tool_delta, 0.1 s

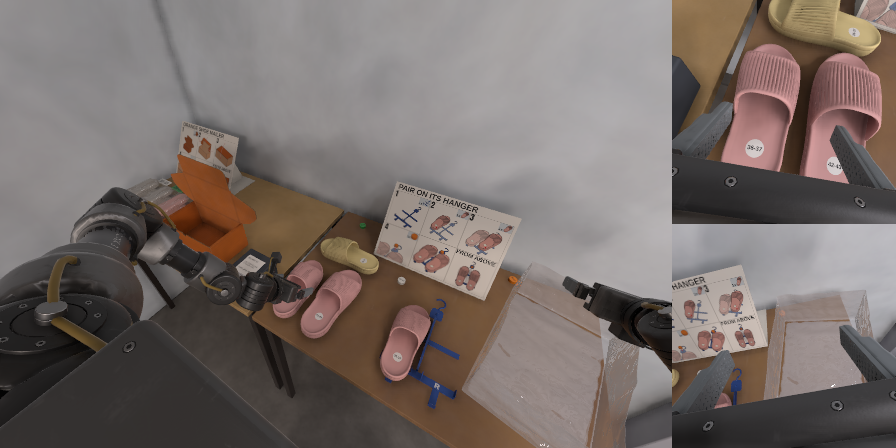R 500 438 296, 40 57 71, 87 0 -49, 110. L -130 720 532, 33 71 63, 88 0 -47, 102. Base. Head 33 41. Camera 1633, 0 66 75, 100 0 0

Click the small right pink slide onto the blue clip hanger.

R500500500500500500500 L488473491500509499500 B500500500
